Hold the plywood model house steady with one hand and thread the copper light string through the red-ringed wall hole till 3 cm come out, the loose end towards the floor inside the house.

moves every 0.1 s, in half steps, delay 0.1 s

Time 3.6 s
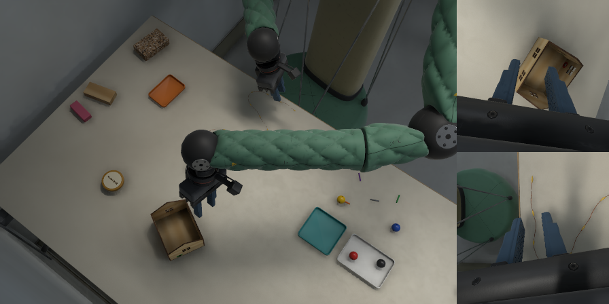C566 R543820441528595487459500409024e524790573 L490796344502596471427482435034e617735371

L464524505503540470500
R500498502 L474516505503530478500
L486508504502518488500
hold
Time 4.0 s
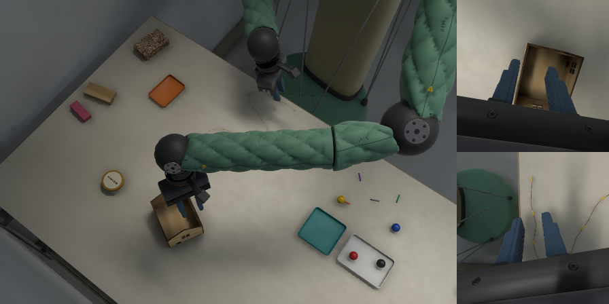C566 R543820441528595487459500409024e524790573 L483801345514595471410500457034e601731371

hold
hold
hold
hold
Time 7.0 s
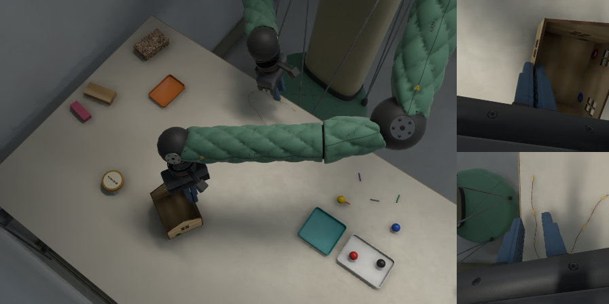C566 R543820441528595487459500409024e524790573 L482817358514595471409500458002e598739378

L526470513500512500500
L549476525500522500500
L569486532500534500500
L577492538500542500500
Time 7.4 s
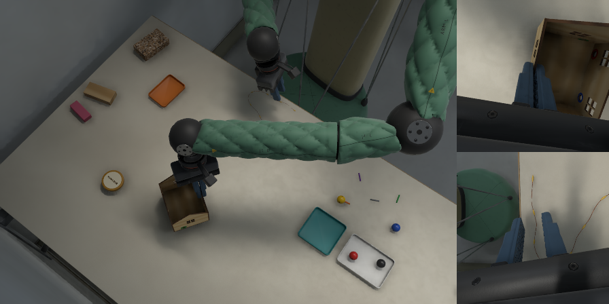C566 R543820441528595487459500409024e524790573 L488812360511595469406500466002e606738374

L583496540500546500500
L585496542500546500500
L585498544500546500500
L585498544500546500500
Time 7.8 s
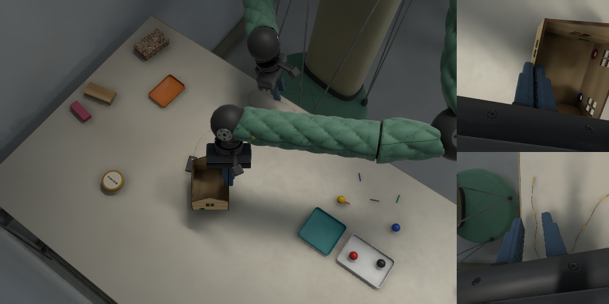C566 R543820441528595487459500409024e524790573 L508811369499594467400500503002e628734369

L587498544500546500500
L587498546500546500500
L587498546500546498500
L585498544500546500500e582454492
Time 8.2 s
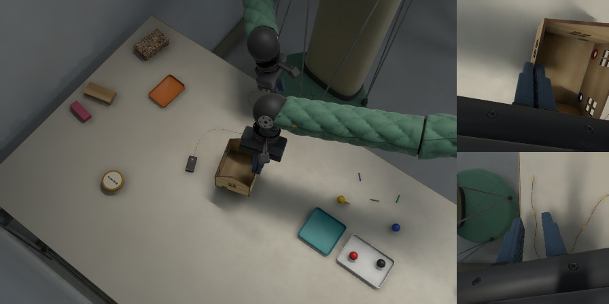C566 R543820441528595487459500409024e524790573 L526812378488594469407500537002e649727366

L587498546502546500500
L585498546502546500500
L587498546500546500500
L585498544500546500500
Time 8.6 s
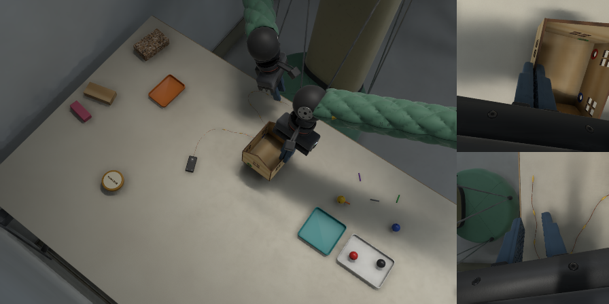C566 R543820441528595487459500409024e524790573 L545812387478594476426500567002e667717365

L575500540500544500500
L565504536500542500500
L549512529502528500500
L532518517
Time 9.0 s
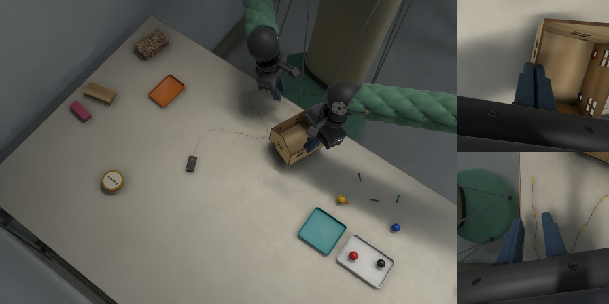C566 R543820441528595487459500409024e524790573 L561813395471594483450500587002e683707367

L518520509500502500500
L506516506
L502508504
hold
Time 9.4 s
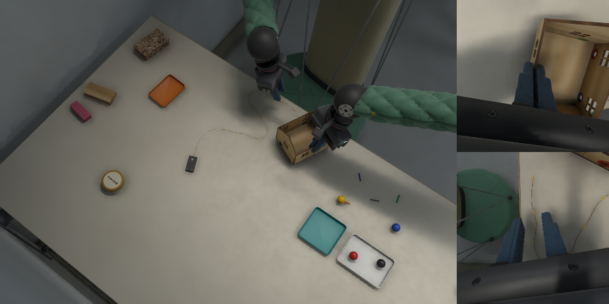C566 R543820441528595487459500409024e524790573 L565817396471594485452500588002e685707368

hold
hold
R500506502
R500514502
R502526500e496500494
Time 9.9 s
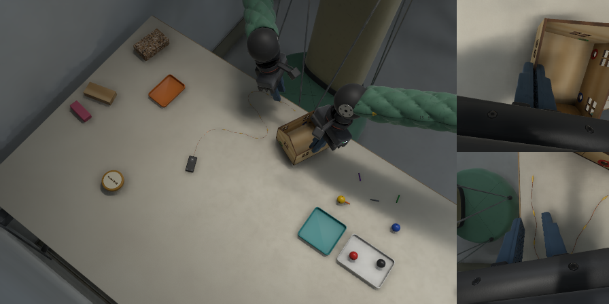C566 R543821441528595487459500409024e524790573 L565817396471594485452500588002e686707368

R504532500500502500500e498500494
R502528502
R502520502
R500512502
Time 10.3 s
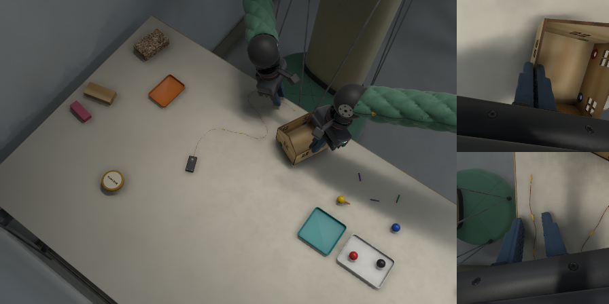C566 R544827441528595487459500409024e524790574 L565817396471594485452500588002e685707368

R500504502
R500500502
R500498502500500500476
hold
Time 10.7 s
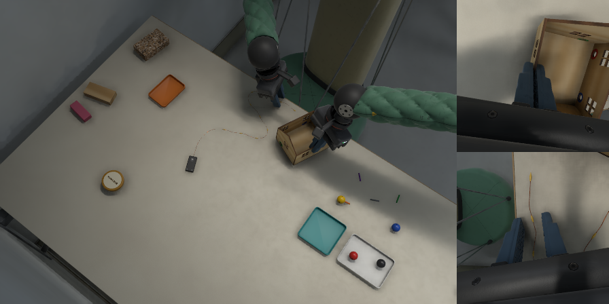C566 R544829441528595487459500409024e524790574 L565817396471594485452500588002e685707368

hold
hold
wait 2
R498488500500502500500
R496478498498504498500
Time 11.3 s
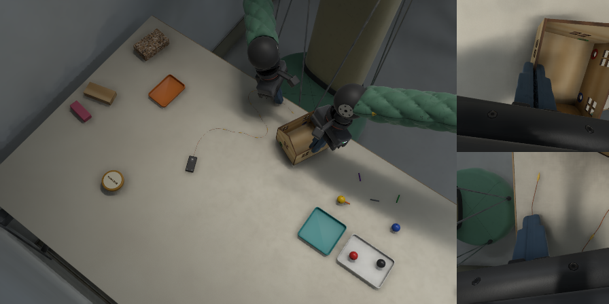C566 R544829441528595487459500409000e524790574 L565817396471594485452500588002e685707368

R490472492496510496500
R484474484496516492500
R475484477494522490500
R469498473492526488500
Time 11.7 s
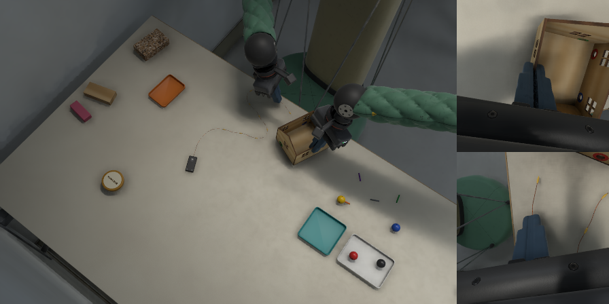C566 R542824439530594483452500412000e526790573 L565817396471594485452500588002e685707368

R475506471494524490500
R483506468494520492500
R489504472494516494500e511502480
R493502482496510496500
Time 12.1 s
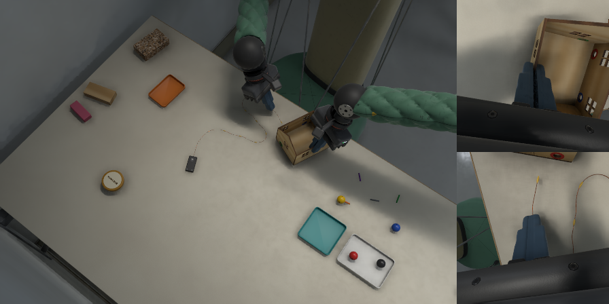C566 R537825432533590473438500422000e532791571 L565817396471594484452500588002e686707368

hold
R500498500
hold
hold
R502498494
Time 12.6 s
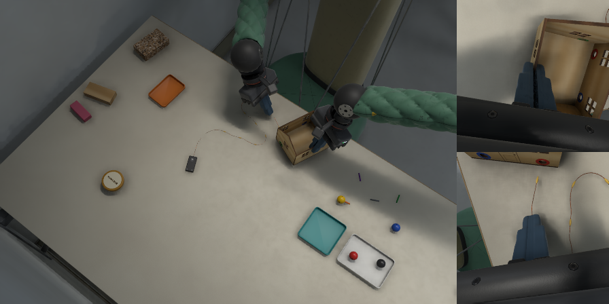C566 R536826429534589470434500425000e532791570 L565817396471594485452500588002e685707368

R504498486
R505498482
R509500482
R511502482
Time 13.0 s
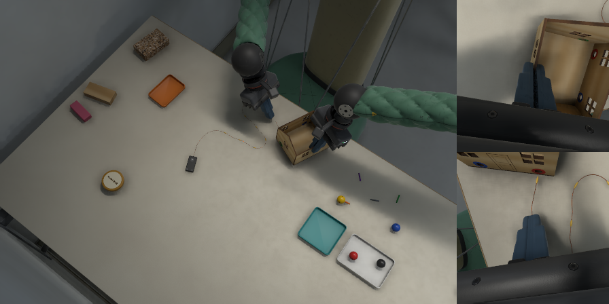C566 R536826426534589470434500425000e533791567 L565817396471595485452500588002e685707368

R511502482
R509502482
R509502482
R510504484
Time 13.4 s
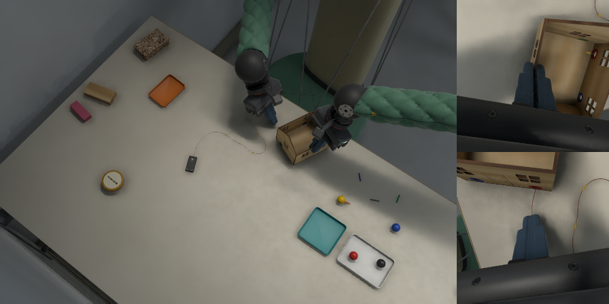C566 R539827421534589470434500425000e534791563 L565817396471594484452500588002e685707368

R512502484
R512500484
R510500486
R506500492
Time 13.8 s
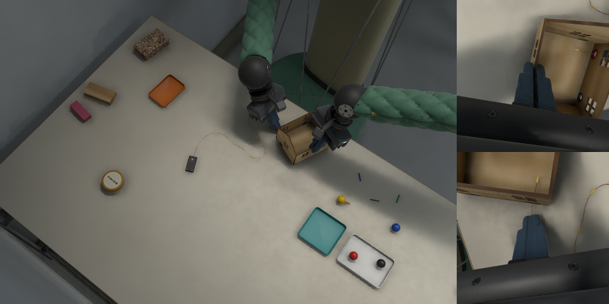C566 R541828417534589470434500425000e536791559 L565817396471594485452500588002e685707368

hold
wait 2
R500496504500500500516
hold
hold
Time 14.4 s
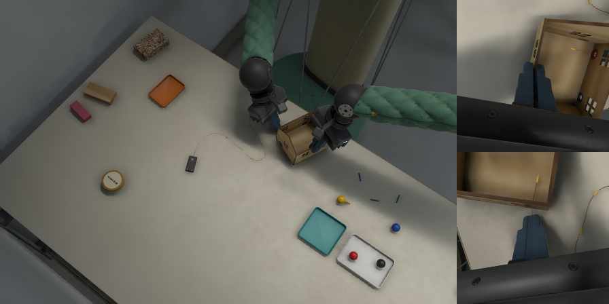C566 R542828416534589470434500425000e536791558 L565817396471594484452500588002e685707368

hold
R498490504
R496478506e492498494
R494458512500500500529e488498496
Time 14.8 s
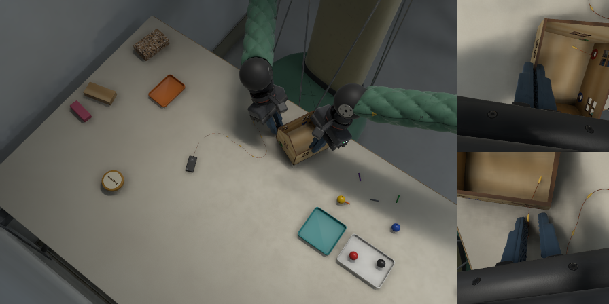C566 R542827416534589470434500425016e536791558 L565817396471594485452500588002e685707368

R490436516e490500496
R489420520e490500494
R491416520e490500492
R491426518e492498490
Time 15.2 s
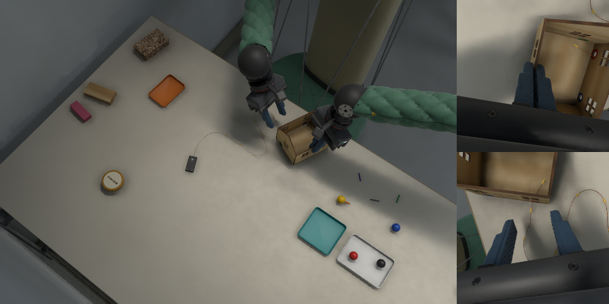C566 R540817419534589470434500425045e534791559 L565817396471595485452500588002e685707368

R492444514e494498488
R496466508e494500488
hold
R500496504
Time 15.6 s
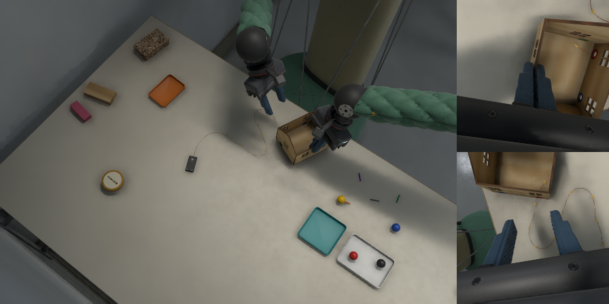C566 R538803422534589470434500425045e533791559 L565817396471594485452500588002e685707368

hold
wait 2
L500498504500502500532
hold
hold
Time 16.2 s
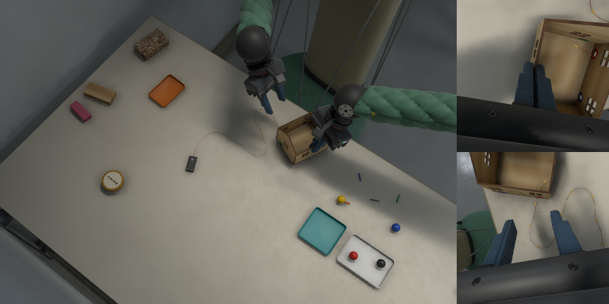C566 R538803422534589471434500425045e533791559 L565817396471594485452500588002e685707368

hold
R500496502
hold
L500494502
L500482504
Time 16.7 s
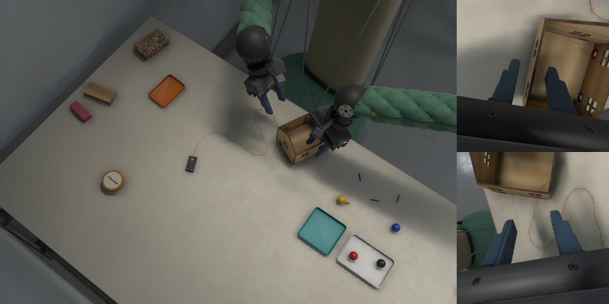C566 R538803422534589471434500425045e532791559 L565817396471594485453500588034e685707368

L502464504
L506440506
L510420508
L512410508
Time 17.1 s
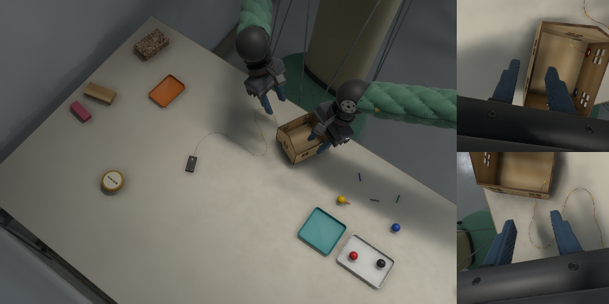C566 R538803422534589471434500425045e533791559 L565810396471594485453499588034e688703367

L510412508
L506430508
L504454506
L502476504
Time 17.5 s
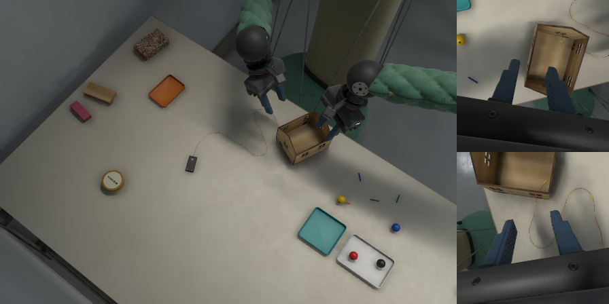C566 R538803422534589471434500425045e533791559 L568793397471594485453500588034e693695367

hold
hold
hold
L500498504
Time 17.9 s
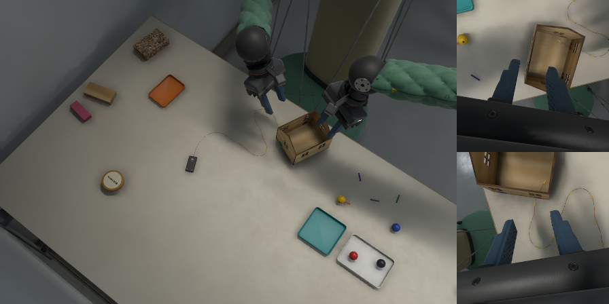C566 R538803422534589471434500425045e532791558 L568790397471595485453500588034e694693367

hold
hold
hold
hold
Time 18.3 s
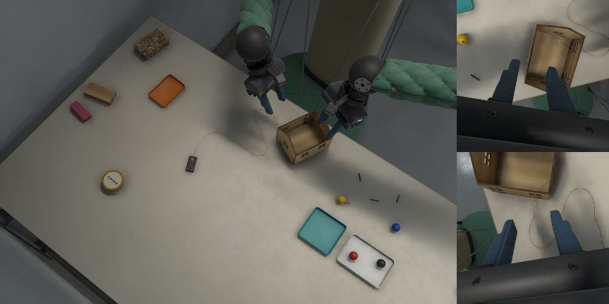C566 R538803422534589471434500425045e533791559 L568790398471594485453500588034e694693367

hold
hold
hold
hold
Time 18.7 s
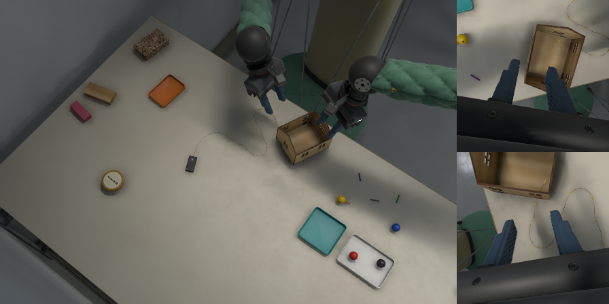C566 R538803422534589471434500425045e532791559 L568790398471594485453500588034e694693367

done
